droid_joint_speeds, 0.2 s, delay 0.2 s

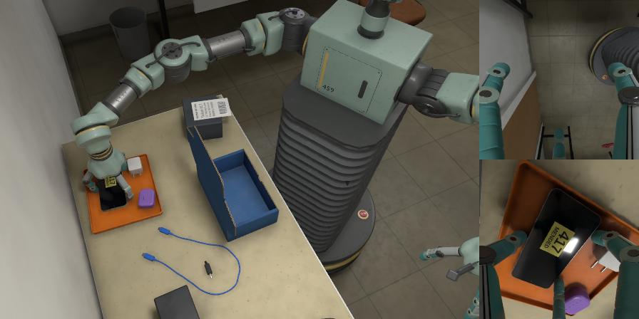R joints 94 32 -107 38 -107 101 9, 645 -395 18, -1 0 -100, -81 59 0, 101, tips 0 -59 147, 51 29 147, -51 29 146. L joints -21 116 17 106 -95 93 -95, 396 460 128, 0 0 -100, 0 -100 0, 142, tips 0 82 147, 71 -41 147, -71 -41 147. Torso joints 289. Base. Camera 928 240 978, -48 -34 -81, -59 80 1

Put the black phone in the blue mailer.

[-0.01, -0.07, -0.03, -0.15, 0.01, 0.06, -0.11, 0.42, 0.000, 0.013, 0.000, -0.013, -0.008, 0.000, 0.010, -0.005, -0.001, 0.00, 0.00, 0.00, 0.00, 0.00, 0.00, 0.00, 0.00, 0.000, 0.000, 0.000, 0.000, 0.000, 0.000, 0.000, 0.000, 0.000, 0.000, 0.000, 0.000, 0.00]
